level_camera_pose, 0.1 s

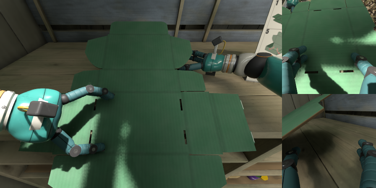R 152 208 430, -83 18 52, 53 0 85, 126, tips 0 -75 145, 12 74 147, -12 74 147. L -91 227 160, 71 62 34, -6 53 -84, 100, tips 0 59 145, 12 -58 147, -12 -58 147. Base. Head 0 42. Camera 1042, 0 67 74, 100 0 0
R538552358417518552553500585126t500500500i500500500m500500500 L477557290571562534494553416100t500500500i500500500m500500500 B500500500 E500500

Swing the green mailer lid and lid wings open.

R531552358417518552553500585126t500499500 L477557291571565528493546411101t500501500i500500499m500500499
